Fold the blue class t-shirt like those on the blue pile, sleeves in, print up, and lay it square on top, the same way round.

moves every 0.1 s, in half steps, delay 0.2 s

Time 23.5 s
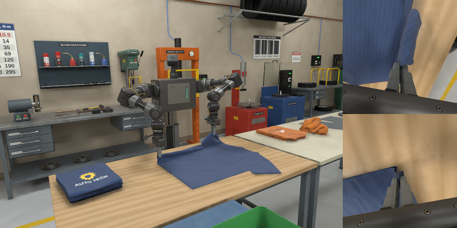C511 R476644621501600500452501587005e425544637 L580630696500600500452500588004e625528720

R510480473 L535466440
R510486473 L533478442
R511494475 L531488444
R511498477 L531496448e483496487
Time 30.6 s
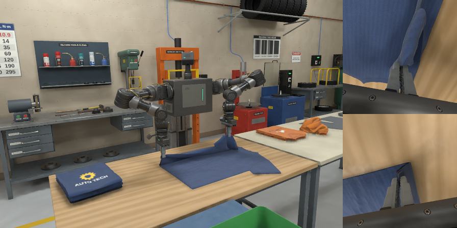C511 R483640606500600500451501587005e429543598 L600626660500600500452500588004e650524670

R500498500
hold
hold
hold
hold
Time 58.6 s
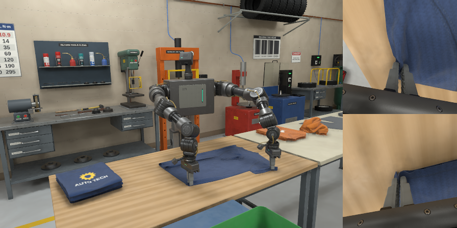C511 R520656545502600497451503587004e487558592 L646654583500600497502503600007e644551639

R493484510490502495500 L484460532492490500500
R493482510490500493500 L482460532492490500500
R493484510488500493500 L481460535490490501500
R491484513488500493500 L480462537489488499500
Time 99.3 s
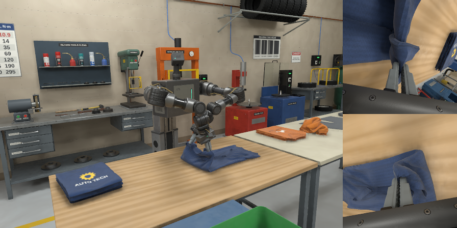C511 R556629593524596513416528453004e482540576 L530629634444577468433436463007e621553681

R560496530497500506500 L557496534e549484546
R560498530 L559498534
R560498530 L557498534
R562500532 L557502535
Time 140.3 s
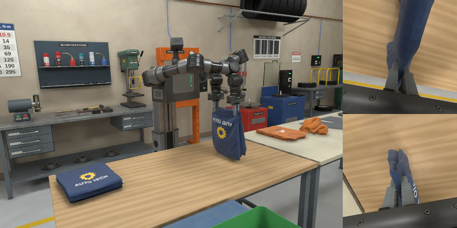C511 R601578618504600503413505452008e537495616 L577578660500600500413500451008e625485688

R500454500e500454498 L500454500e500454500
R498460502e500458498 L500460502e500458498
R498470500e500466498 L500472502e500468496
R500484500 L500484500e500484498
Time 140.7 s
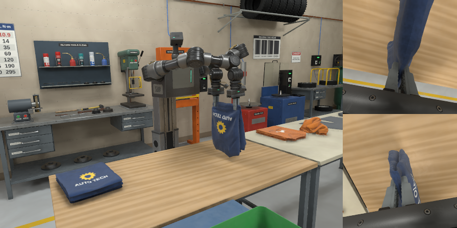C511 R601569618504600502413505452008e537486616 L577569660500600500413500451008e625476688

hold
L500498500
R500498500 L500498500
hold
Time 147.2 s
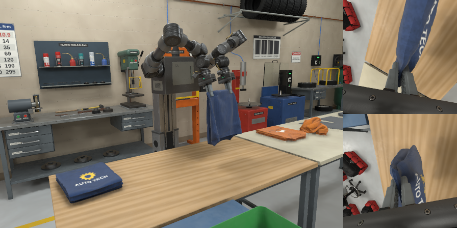C511 R560547615520595476440531574008e503455598 L597547645520595476440531574008e623453698

hold
hold
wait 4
B499500497
B495500490
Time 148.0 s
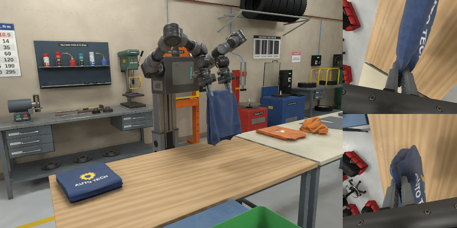C511 R560547615520595476440531574008e503455598 L597547645520595476440531574008e623453698

B489500478
R494498501500502498500 B482501465
L490496503 B477501454
R488496503 L488496503500502498500 B473501446
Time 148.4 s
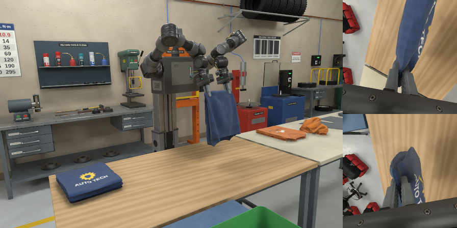C511 R555547614518595475443531576008e498455600 L593547643518595475443531576008e621453696

R492496502 L492496502 B469502438
B465502430
B463503427
B460503423
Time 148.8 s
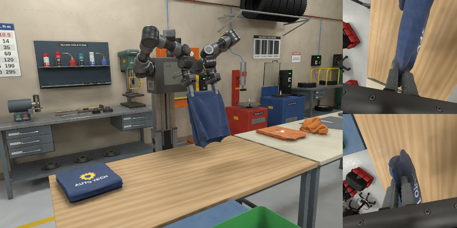C511 R527547617514595472458531585008e471456611 L569547639514595472458531585008e608453687

R497498505 B460503421
B460503422
L499498502 B462503424
B462503427
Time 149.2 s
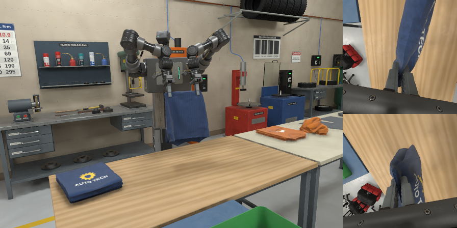C511 R492547629508595470478531592008e437456635 L538547640507595470478531592008e588453678

B466502434
B469502441
L505500502 B474502449
R503500498 B479501458
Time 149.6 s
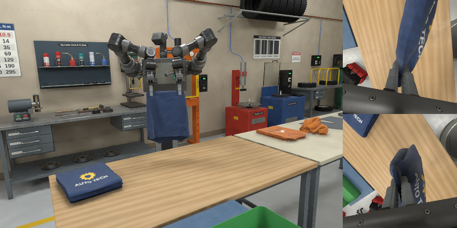C511 R463547646501595469498531595008e410456665 L511547647501595469498531595008e566453673

B485501470
R505500496 B491501481
L505502494 B496501491
R505502494501500502500 L506502495 B499501491
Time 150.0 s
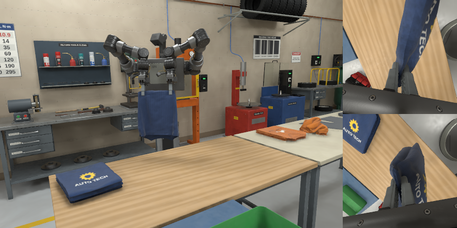C511 R450547658498595468509532594008e398456685 L497547654497595468509532594008e554453673

B500501481
B500501465
R493498503 L493498503 B500501453
R490498506 B500501443
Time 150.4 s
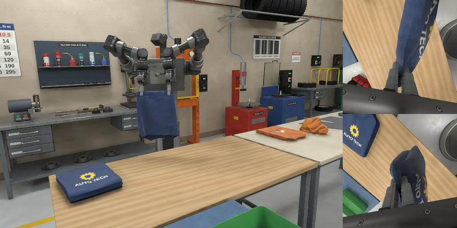C511 R446547659496595469512531594008e395456689 L494547653496595469513531594008e551453672

B500501434
B501501428
L500500500 B501501424
R502498501 B500501424
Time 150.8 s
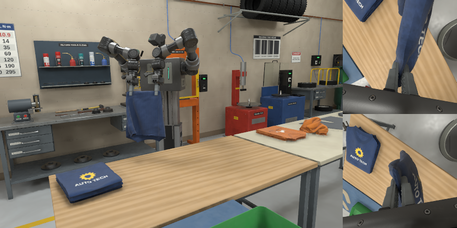C511 R425547669491595470529531591008e382456705 L470547654491595470529531590008e533453663

B500501425
R498498503 B500501429
L501498503 B501501436
B501501444
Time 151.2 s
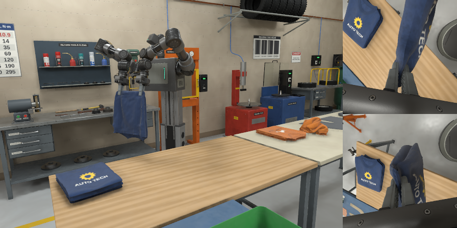C511 R402547685484595473548531582008e368455730 L443547661484595473549531582008e505453656

B501501455
L506500496 B500501468
R505500498 B500501481
R505498497
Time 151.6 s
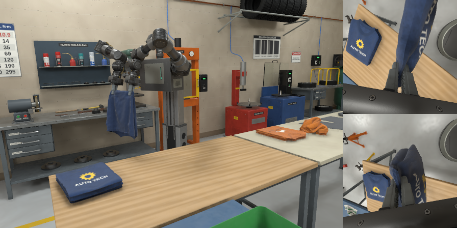C511 R388547699480595476560531573008e362456751 L425547669480595476561531573008e484453654

R505498497 L504498499
hold
hold
hold
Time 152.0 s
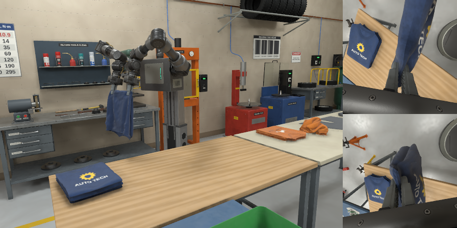C511 R388547701480595476562531572008e361456755 L424547670480595476562531572008e481453654

hold
hold
hold
hold
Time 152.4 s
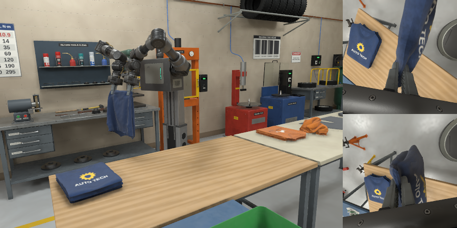C511 R387547701480595476562531572008e361456754 L424547670480595476562531572008e481453654

B500500500
hold
hold
hold
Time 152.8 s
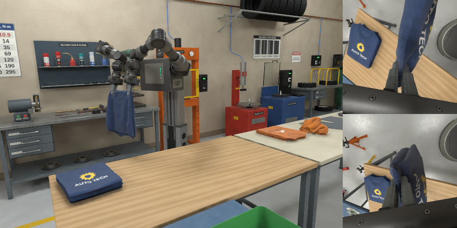C511 R388547701480595476562531572008e361456755 L424547670480595476562531572008e481453654

hold
hold
hold
hold
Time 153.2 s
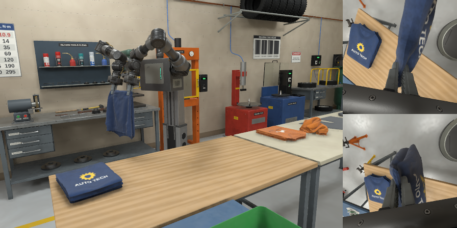C511 R387547701480595476562531572008e361456755 L424547670480595476562531572008e481453654

hold
hold
hold
hold
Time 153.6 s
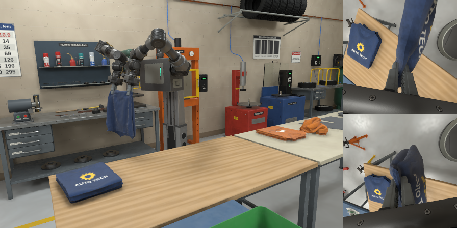C511 R388547701480595476562531572008e361456755 L424547670480595476562531572008e481453654

hold
B502500496
B509500486
B518500470
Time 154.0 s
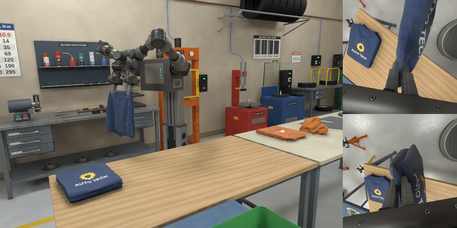C511 R388547701480595476562531572008e361456755 L424547670480595476562531572008e481453654

R494502498 L492502498 B526499453
B533498438
R487504501 B540497427
B543496422
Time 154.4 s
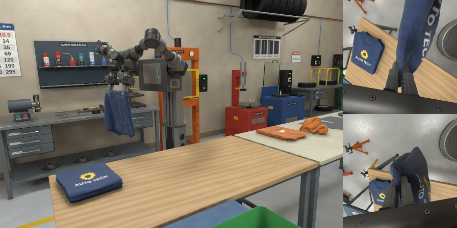C511 R377547703477595478567531567008e356455757 L410547669477595478568532566008e469453650

R495500505 B545496419
L501498506 B547495418
L502498504 B545495423
B542496429
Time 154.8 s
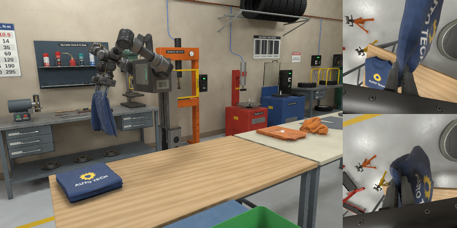C511 R349547716474595484581531551008e341456773 L374547675474595483581531550008e429453644

B537496440
B531497449
R506496501 L506496501 B523497464
L510496498 B514498480
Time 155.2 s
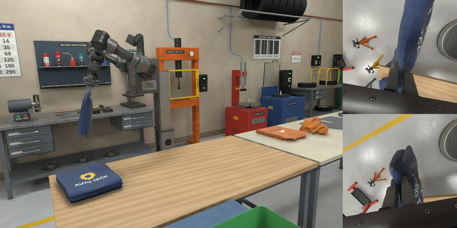C511 R326547733471595489589531533008e331456791 L342547688471595489589531533008e389453646

R511496495 B507498493
B506498501
B513498501
L499500498 B524498501
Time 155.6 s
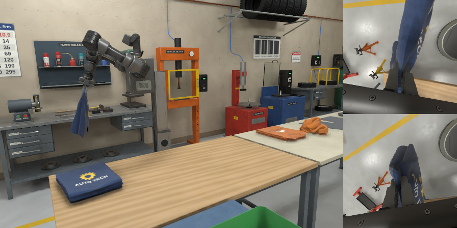C511 R320547738471595491591531528008e327456797 L334547693470595490591531528008e375453649

R488504501 B534498503
L484506500 B542499506
B550499507
B556499506
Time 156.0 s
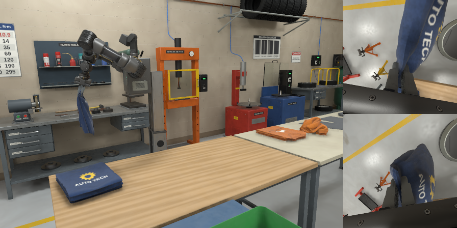C511 R311547736470595491591531527008e319456796 L325547691470595491591532527008e365453646

B560500506
B563500507
B565500506
B567500505
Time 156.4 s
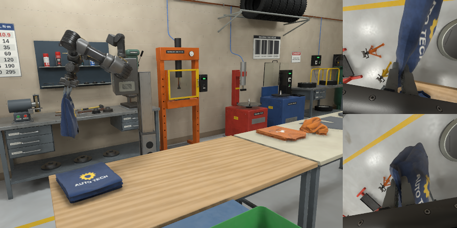C511 R287547728470595491591531527008e297456789 L301547683470595491591531527008e343453640

B564501506
B562501506
B558501504
B553501503
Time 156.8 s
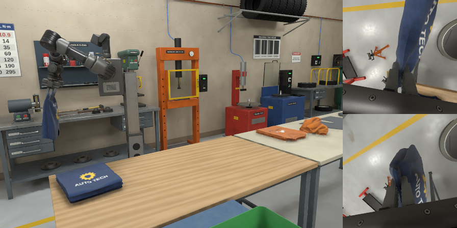C511 R259548720471595491591531528008e270456780 L273547674470595491591531527008e317453631

B546501503
B538501502
B529501501
B519501500
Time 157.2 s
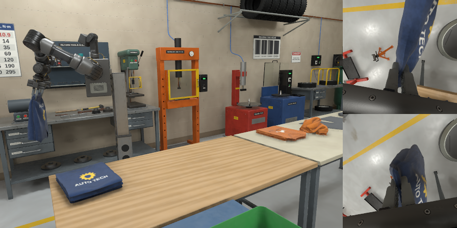C511 R239547713471595491591531528008e248456773 L253547667470595491591531528008e296453624

B509501499
B503501502
B501501511
B502501523
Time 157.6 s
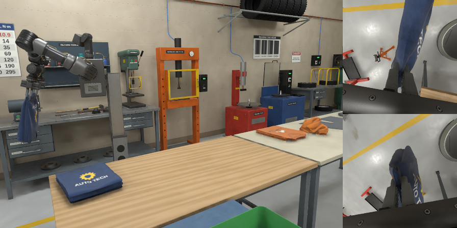C511 R232548710471595491591531529008e239456770 L246547665470595491591531528008e287453621

L499500496 B504501535
R494502493 B506501546
L498502492 B507501556
R501500494 B507502564
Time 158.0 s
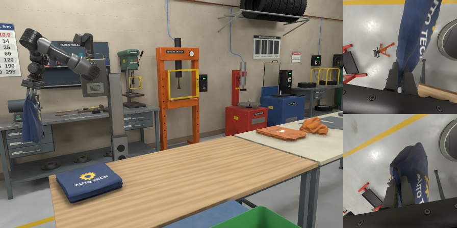C511 R234547701471595488588531536008e235456762 L252547656471595488588532535008e293453617

L506498497 B508502571
B508502575
R504498500 B509502578
L500500498500498500500 B509502577
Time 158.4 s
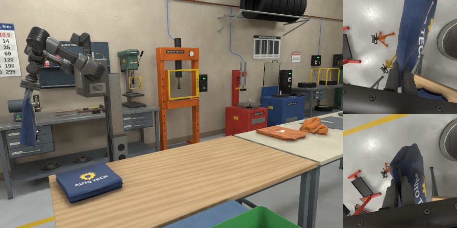C511 R237547674474595483579531552008e228456737 L264547635474595483580531552008e311453605

L500500500 B509502578
B508502574
R501498502500498500500 B508502570
B507502563
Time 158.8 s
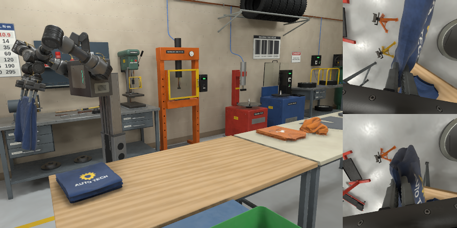C511 R249547646479595477565531569008e225456705 L284547613479595477565531569008e337453596

B506502555
B505502546
L497500503 B504502536
R496500505 B502502525
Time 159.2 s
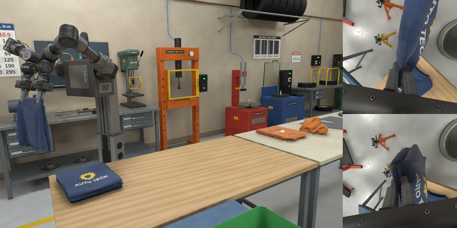C511 R262547626483595474551531580008e228456678 L303547601483595473551531580008e359453593

L496498503 B501502515
R497498505 L495498504
hold
hold
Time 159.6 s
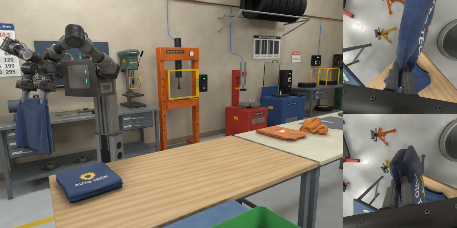C511 R267547620485595473546531583008e230456668 L309547597485595473546531583008e368453593

hold
hold
B500500500
hold
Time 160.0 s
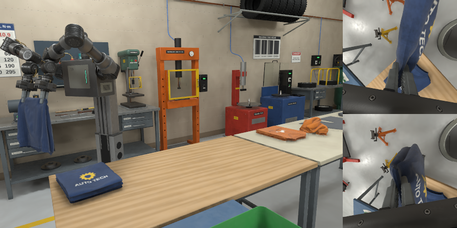C511 R267547621485595473546531583008e230456668 L308547598485595472546531583008e368453593

hold
hold
hold
hold
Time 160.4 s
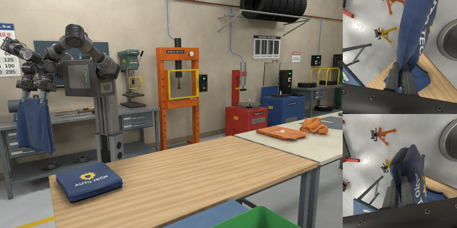C511 R267547620485595473546531583008e230456668 L309547598485595472546531583008e368453594

hold
E505499
E526497
E558494
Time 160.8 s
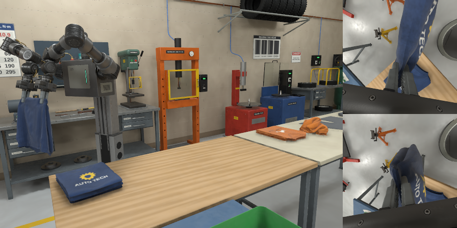C511 R267547620485595473546531583008e230456668 L309547597485595472546531583008e368453593

E591491
E614489
E618488
E605489
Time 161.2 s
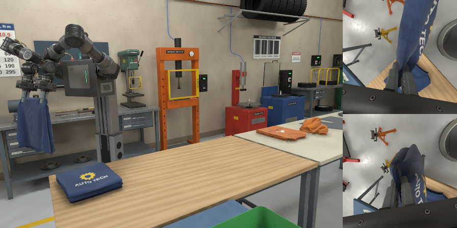C511 R267547620485595473546531583008e230456668 L309547598485595472546531583008e368453593

E573492
hold
hold
hold
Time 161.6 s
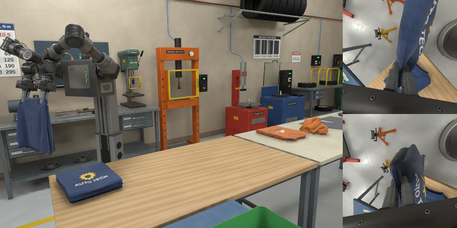C511 R267547620485595473546531583008e230456668 L309547597485595472546531583008e368453593

hold
hold
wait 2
B500500503
B500500512
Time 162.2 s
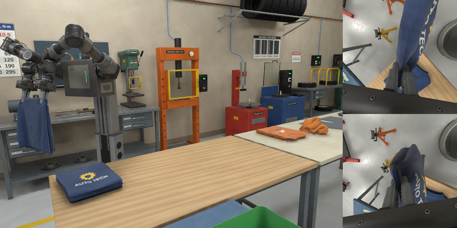C511 R267547620485595473546531583008e230456668 L309547597485595472546531583008e368453593

B500500524
R504500499 L504500499 B500500537
B500500548
L508500498 B500500557
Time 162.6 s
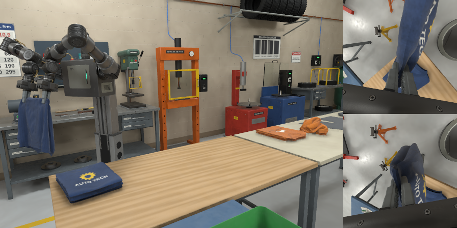C511 R271547617487595472542531585008e232456664 L314547596487595472542531585008e372453594

R506498498 B500500565
B500500571
B499500576
L502498502 B499500579
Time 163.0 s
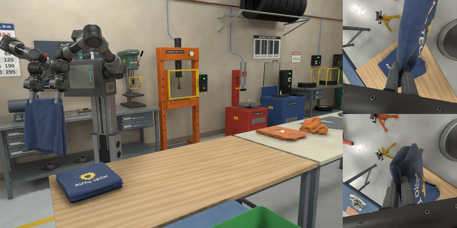C511 R290547604492595470526531591008e242456645 L336547591492595470527531591008e391453599

B499500579
B500500577
L500500502500498500500 B500500575
B499500570
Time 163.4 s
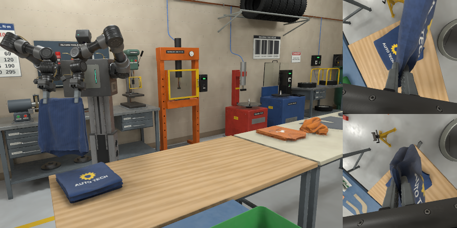C511 R318547594499595469504531595008e261456623 L365547592499595469505531595008e417453613

B499500564
B499500555
L498498501 B499500545
R496500501 B499500535
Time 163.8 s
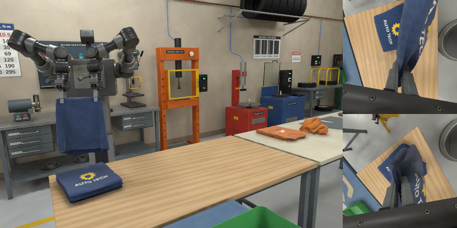C511 R343547591505595470485531594008e283456607 L390547598505595469485531594008e437453629

B500500522
L494498498 B500500510
R494500498
hold
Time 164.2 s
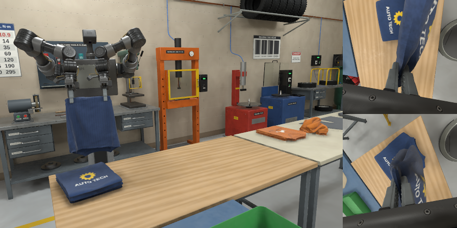C511 R355547591508595470476531592008e295456601 L401547603508595470477531592008e446453640

hold
R501498503 L501500503500500500500
hold
L502500501
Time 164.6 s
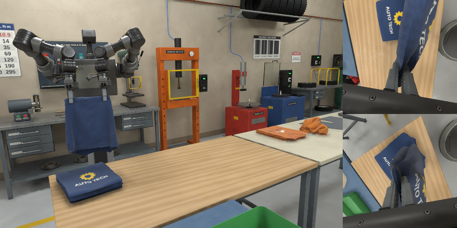C511 R354547591508595470477531592008e295456600 L400547602508595470477531592008e446453640

hold
hold
hold
hold
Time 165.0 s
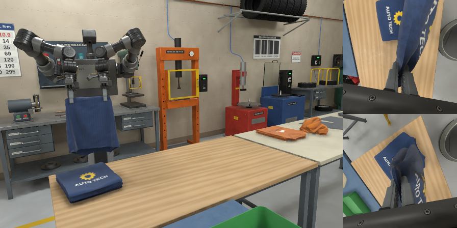C511 R354547591508595470477531592008e295456600 L400547603508595470477531592008e446453640

hold
hold
hold
hold
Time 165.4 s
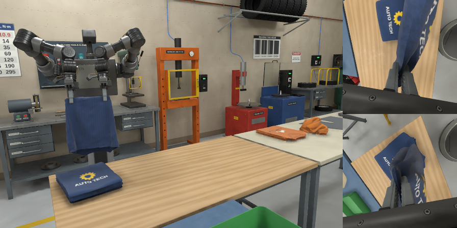C511 R354547591508595470477531592008e295456600 L400547603508595470477531592008e446453640

hold
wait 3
R496500500500498500500 L495500502500498500500
R488500497500496500500 L490500504501496503500
R484500496500494500500 L484500507501494503500
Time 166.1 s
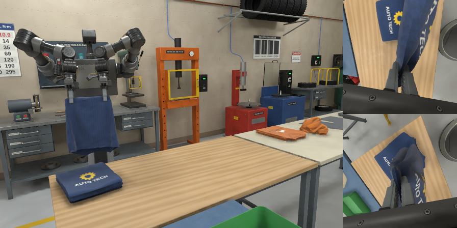C511 R354547591508595470477531592008e295456600 L400547603508595470477531592008e446453640

R483500495502494501500 L480500507502492501500
R483500495502492501500 L477500508501492498500
R481500494502492501500 L477500510500490500500
R480500496502490501500 L477500510502490501500
